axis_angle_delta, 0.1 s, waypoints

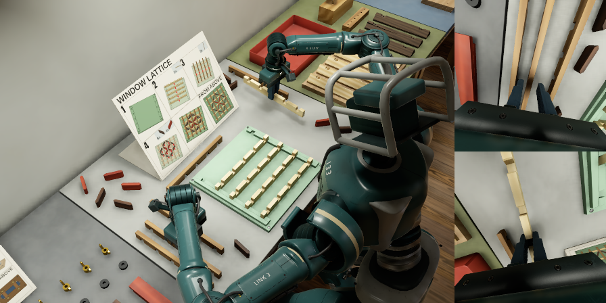R 504 -299 62, 0 0 -100, 13 99 0, 12. L 356 340 58, -1 0 -100, -2 -100 0, 28. Base. Camera -140 805 1161, 41 -53 -74, -80 -60 -1

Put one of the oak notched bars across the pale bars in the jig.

right position: -0.3 5.8 1.0; rotation: -0.02 0.02 -1.00 17.4; gripper: 0.0
left position: 0.1 -0.1 0.0
base: 0.0 0.0 0.0
